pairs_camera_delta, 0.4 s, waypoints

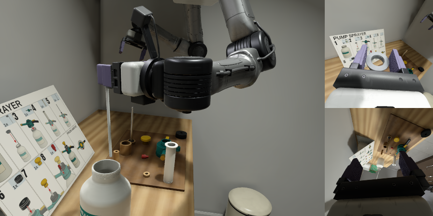R -148 -260 1084, -23 97 -12, 89 26 38, 94. L -91 -70 452, -75 -18 64, 67 -19 72, 56. Base. Camera 450, 8 -95 -29

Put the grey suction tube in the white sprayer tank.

R: position x=+0 y=+0 z=+0 | L: position x=-3 y=+5 z=-19 rotation rx=+2.5 ry=-4.7 rz=+1.8 grip=-2 | base forward=+0 left=+0 turn_left=+0.0
